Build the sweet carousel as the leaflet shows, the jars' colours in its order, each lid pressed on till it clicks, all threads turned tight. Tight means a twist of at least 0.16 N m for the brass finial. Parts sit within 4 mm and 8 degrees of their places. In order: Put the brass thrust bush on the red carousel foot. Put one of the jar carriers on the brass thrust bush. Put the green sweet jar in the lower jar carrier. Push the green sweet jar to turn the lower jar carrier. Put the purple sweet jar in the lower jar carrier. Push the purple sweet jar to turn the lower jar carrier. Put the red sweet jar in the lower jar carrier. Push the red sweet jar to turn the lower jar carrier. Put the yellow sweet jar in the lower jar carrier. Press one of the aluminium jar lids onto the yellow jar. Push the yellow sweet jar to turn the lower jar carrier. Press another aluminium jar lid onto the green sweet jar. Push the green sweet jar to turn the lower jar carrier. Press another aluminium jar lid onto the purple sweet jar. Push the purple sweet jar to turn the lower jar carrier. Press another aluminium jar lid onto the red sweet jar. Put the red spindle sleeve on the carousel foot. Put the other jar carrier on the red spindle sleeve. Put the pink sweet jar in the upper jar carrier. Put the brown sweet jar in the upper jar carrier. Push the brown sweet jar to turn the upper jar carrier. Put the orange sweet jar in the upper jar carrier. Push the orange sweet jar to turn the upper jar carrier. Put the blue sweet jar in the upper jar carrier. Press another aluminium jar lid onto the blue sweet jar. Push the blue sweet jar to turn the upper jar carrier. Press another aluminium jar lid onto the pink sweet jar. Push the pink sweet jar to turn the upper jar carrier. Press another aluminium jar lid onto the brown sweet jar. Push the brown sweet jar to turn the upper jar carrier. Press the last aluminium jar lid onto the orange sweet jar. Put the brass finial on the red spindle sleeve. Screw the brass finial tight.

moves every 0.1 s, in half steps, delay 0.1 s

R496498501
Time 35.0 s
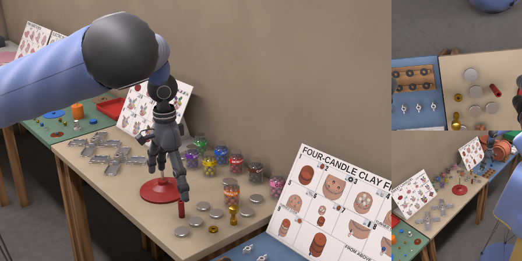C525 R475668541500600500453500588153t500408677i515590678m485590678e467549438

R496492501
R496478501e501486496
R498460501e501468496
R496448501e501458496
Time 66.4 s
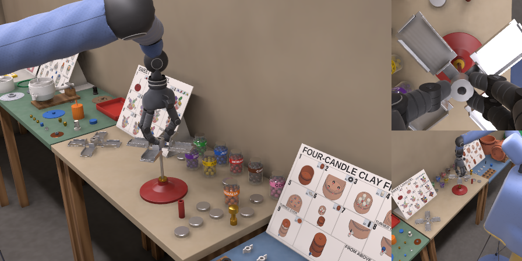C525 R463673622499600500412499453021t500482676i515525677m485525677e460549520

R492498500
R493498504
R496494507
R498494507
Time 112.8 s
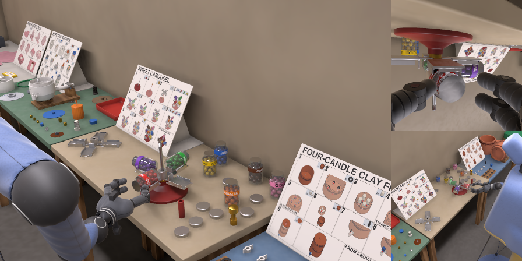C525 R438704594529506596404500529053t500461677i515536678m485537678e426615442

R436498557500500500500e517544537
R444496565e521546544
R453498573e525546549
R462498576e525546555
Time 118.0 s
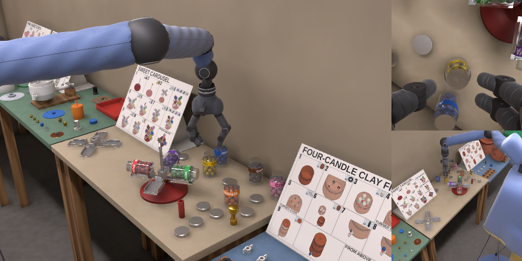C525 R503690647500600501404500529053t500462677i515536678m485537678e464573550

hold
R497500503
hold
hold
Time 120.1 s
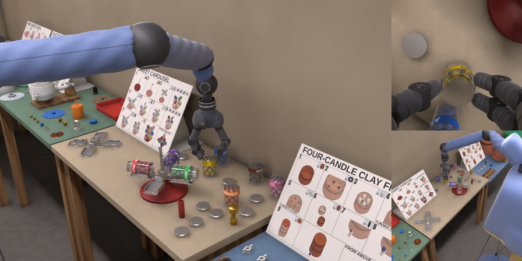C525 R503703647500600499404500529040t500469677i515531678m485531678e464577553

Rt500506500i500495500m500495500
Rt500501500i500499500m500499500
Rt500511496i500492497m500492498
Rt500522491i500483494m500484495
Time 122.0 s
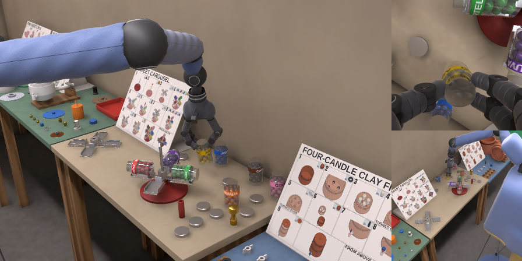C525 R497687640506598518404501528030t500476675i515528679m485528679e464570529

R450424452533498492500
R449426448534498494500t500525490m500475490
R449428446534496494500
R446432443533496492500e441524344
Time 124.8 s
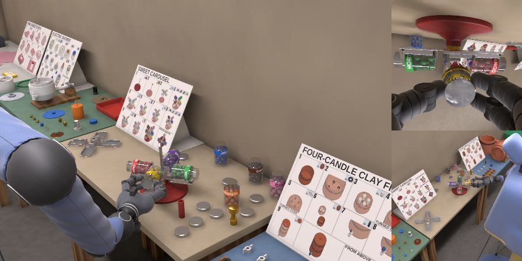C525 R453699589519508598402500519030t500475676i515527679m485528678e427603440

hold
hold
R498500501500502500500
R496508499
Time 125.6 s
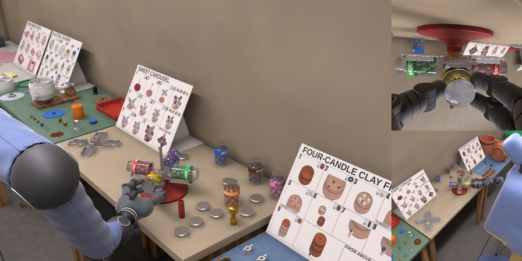C525 R453703589521508597402499521030t500475676i515527679m485528678e427606441

R499506504e501512504
R499504502t500518494i500480493m500480493e498510501
R499502502t500506498i500493498m500493498
Rt500499500i500501500m500501500
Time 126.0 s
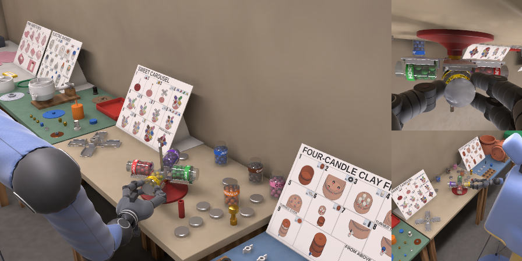C525 R454704590522507597403499522030t500475676i515527679m485528678e428608442

R498498501t500498500i500503500m500502500
Rt500497500i500504500m500504500
Rt500496500i500505500m500504500
Rt500490500i500508499m500508499
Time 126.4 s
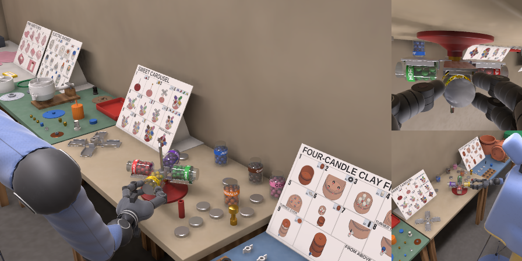C525 R454705590522508597403499522037t500472676i515530679m485531679e427608442

Ri500506499m500505499
Rm500503500
Ri500501500
hold
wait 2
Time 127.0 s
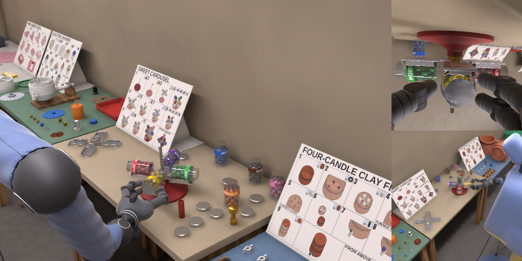C525 R453705590522508597403499522052t500463676i515537678m485537678e427608442

hold
R496496501
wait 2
R498496499
hold
Rt500499501
Rt500492503i500508502m500508502
Rt500474505i500525504m500525504
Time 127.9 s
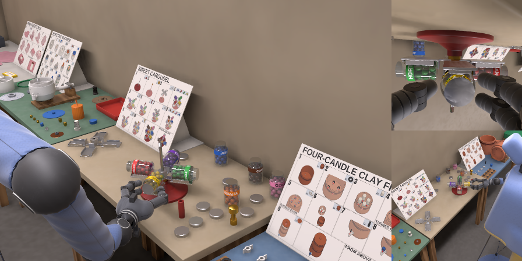C525 R453704590522508597403499522052t500462676i515537678m485537678e427608442

Rt500458503i500536503m500536503
Rt500457498i500543498m500543498
Ri500530496m500530495
Rt500486496i500517496m500517496
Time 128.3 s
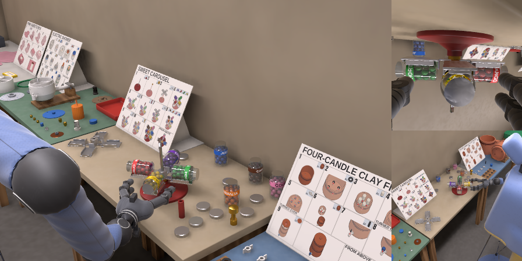C525 R453704590522508597403499522130t500422681i515574682m485574682e427608442

hold
hold
R499494496494494502500t500504499i500496500m500496500
R498490488488490502500t500512500i500488500m500488500e477474471
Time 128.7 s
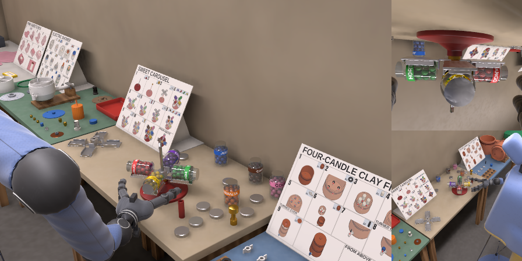C525 R453704590522508597403499522153t500408677i515590678m485591678e427608442

R501484477482482501500i500488500e459462452
R502482470476476503500t500510499i500490499m500490499
R512478469470474503500t500507499i500489499m500490499
R519478473468472503500t500506500i500489500m500489500
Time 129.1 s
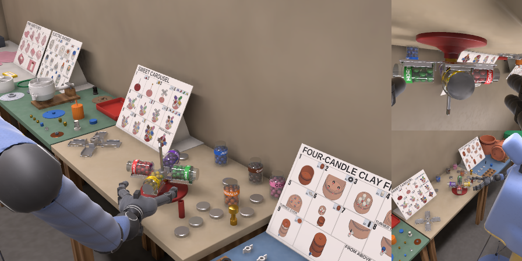C525 R454703586511519598401500511134t500421677i515576678m485578678e420601434

R525480480469470501500t500506500i500488500m500488500
R531482485468470499500t500507500i500487500m500488500
R535482492468472497500t500508500i500488500m500488500
R539484497467472495500t500508500i500488500m500488500
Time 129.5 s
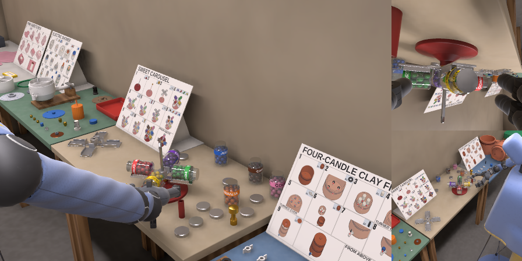C525 R460700580490542590401500489107t500431677i515559678m485561678e416594429

R538486503467472495500t500508500i500488498m500488500
R538488508469472493500t500509500i500488494m500488496
R537490512470472490500t500509499i500488488m500488490
R538492514470470490500t500510500m500487484
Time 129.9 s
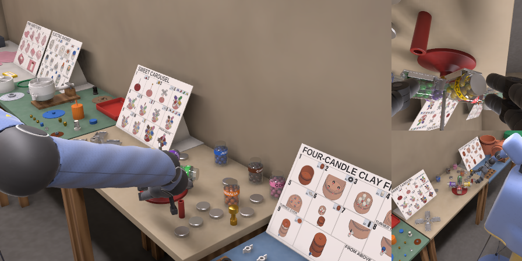C525 R466699580478559578404500473085t500439677i515546675m485548677e423593435

R538492514469470488500t500509500i500496493m500495493
R536492516469472486500t500512493i500496494m500496493e571472585
R534492517470472484500t500512487i500497495e567472586
R534494517472472483500t500511484e562470590
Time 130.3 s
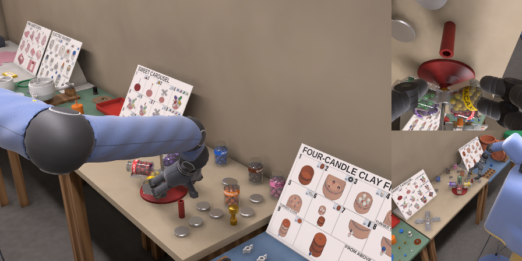C525 R474698582470574559411500454062t500452675i515537664m485536664e436590450

R532498516472472483500t500510495i500496498m500497498
R534496517473472481500t500499502i500501500m500501500
R533498519473472481500t500500498i500501500m500501500
R531500520475472478500t500499495
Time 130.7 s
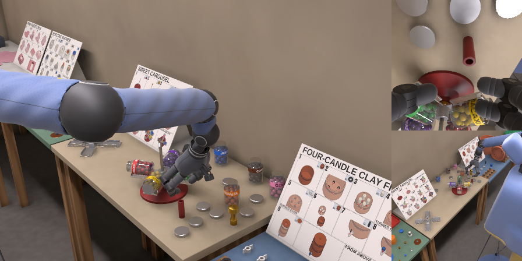C525 R482698585470587539422501437047t500464664i515533660m485533661e447584467

R531500520476472476500
R530504518476472476500
R530506518478472475500
R528510517480472475500
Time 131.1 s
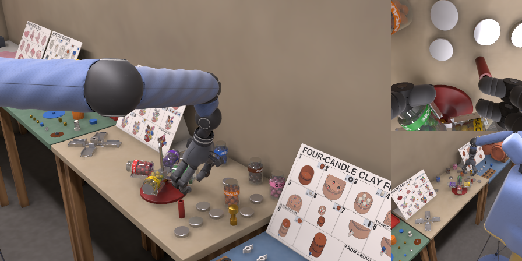C525 R490700588480596517438501421049t500463659i515535661m485535661e456577487

R523514514482472474500
R519516515484474474500
R511516509487480479500e512492540
R504512507491486484500e508496527
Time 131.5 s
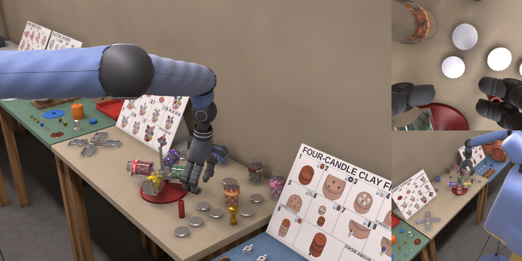C525 R495703590493600504453500412049t500463659i515535661m485535661e459575496

Re505500515
R499500502499498496500
hold
hold
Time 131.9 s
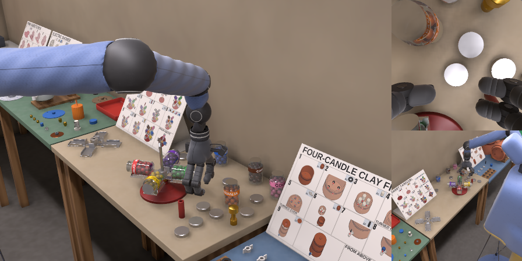C525 R496706591500600500458500409049t500463659i515535661m485535661e460574499

R496510501
R496526501
R499550502
R499562502499498498500
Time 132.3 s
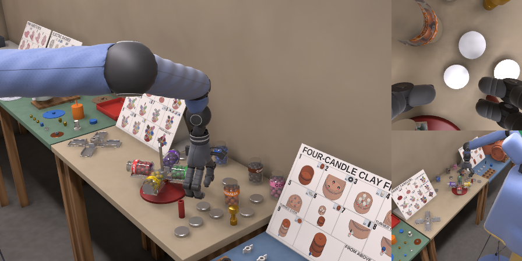C525 R496710591500600500458500409049t500463659i515535661m485535661e460575500

R497562503e507532525
R499548502e506520519
R498528501e503516512
R496512499e502512506
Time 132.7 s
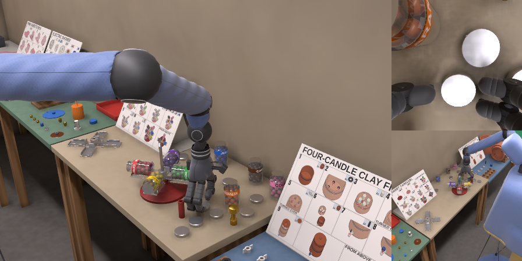C525 R497722592500600500459500409049t500463659i515535661m485535661e462581504

Re501512502
hold
R498496501
Rt500504499i500496499m500496499
Rt500505499i500495499m500495499
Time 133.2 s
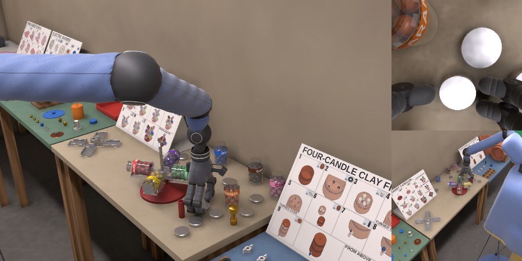C525 R496724592500600500459500409049t500463659i515535661m485535661e462582504

hold
Rt500504500i500495500m500495500
Rt500506500i500495500m500495500
Ri500495500m500495500
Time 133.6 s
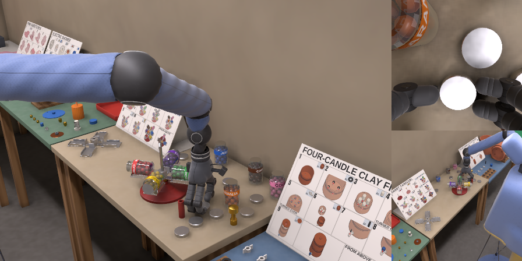C525 R496723592501600500459500409038t500469659i515529660m485529660e462582504

Rt500500499i500499499m500499499
Rt500502498i500498498m500498498
hold
Rt500503499i500497499m500498499
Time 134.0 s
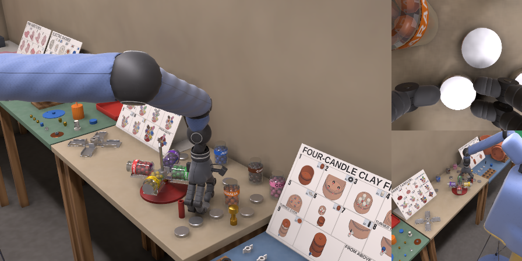C525 R496723592501600500459500409037t500470658i515529660m485528660e462582504

hold
hold
R498498501
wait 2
R498490501
R496478501
R496456499501504504500
R493436498504508507500
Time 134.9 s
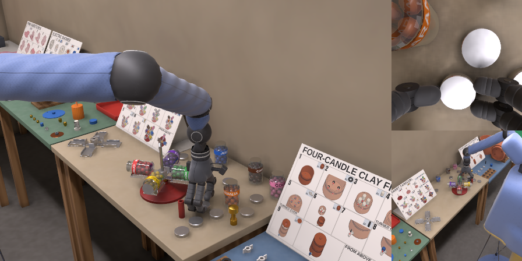C525 R496722592501600500459500409036t500470658i515528660m485528660e462581503

R491428497506514513500t500504499i500496499m500497500
R488436495510520520500
R488448495513526523500t500505498m500496499
R486458494516526525500t500506498i500495498m500495498
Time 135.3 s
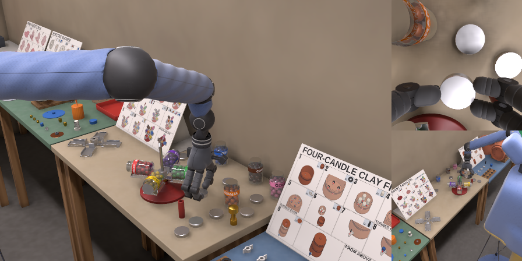C525 R495709591492600505450501413036t500470658i515528660m485528660e460577496

R483464491518526524500t500507498i500494498e483508451
R478466490518528524500
R474468489519528521500
R471472488521526521500
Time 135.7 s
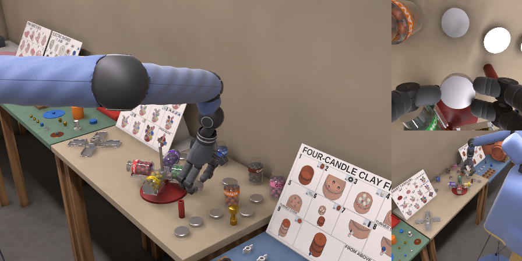C525 R491701590478596520434500425036t500470659i515528660m485528660e456578485

R469474488523526520500
R465478487522528518500
R462484486524528518500
R462486486526526517500
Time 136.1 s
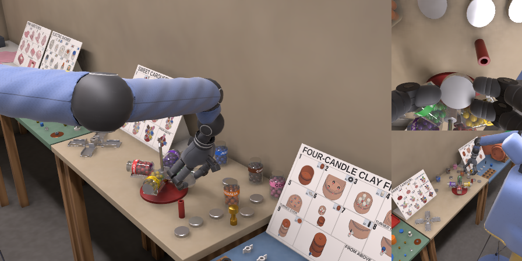C525 R485696587471588538420500439036t500470659i515528660m485528660e449583469

R460490485527528515500
R458492485527528513500
R458496485529528512500
R458500485531528512500
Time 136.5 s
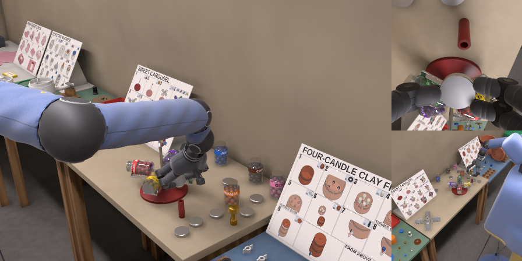C525 R477693585472576558410500456036t500470659i515528660m485528660e437589451

R456504486530528510500
R456504486529528508500
R456506486531528505500
R456508486531528505500
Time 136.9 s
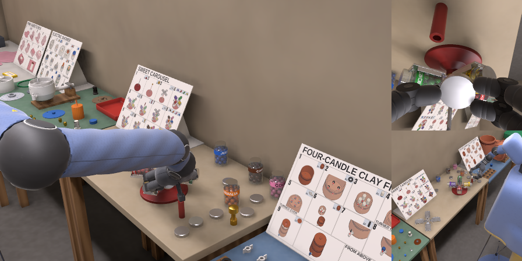C525 R469694583480561577403500475036t500470659i515528660m485528660e423592436

R456510486530528504500
R457512488532528501500
R457512488531528499500
R457516488531528499500
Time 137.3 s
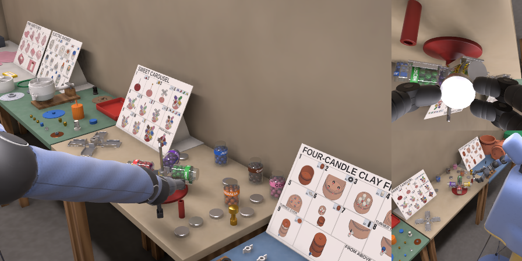C525 R461696580495543590400500494035t500470659i515528660m485528660e413593427

R457518490530530497500
R456520492530530497500
R460522493530528495500
R463522494529526493500
